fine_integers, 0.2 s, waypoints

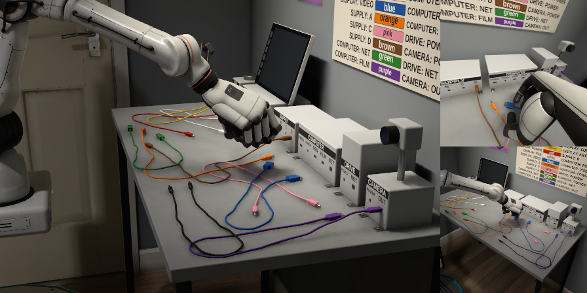R 686 -238 864, 24 33 -91, 78 -62 -2, 14, tips 25 41 155, 24 92 156, 8 61 105, -14 57 93, -30 56 85. Base. Camera 263 -1633 1327, 23 92 -31, 97 -24 -1
68633,-23822,86432,-26102,-12528,-5473,1387,2475,4131,15485,2445,9174,15648,846,6121,10489,-1404,5726,9343,-3012,5554,8456,0,0,0

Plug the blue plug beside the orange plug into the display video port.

70269,-26819,85203,-25734,-13249,-5601,1406,2398,4138,15482,2411,9195,15625,829,6139,10517,-1410,5731,9349,-3045,5562,8479,-9,3,-1
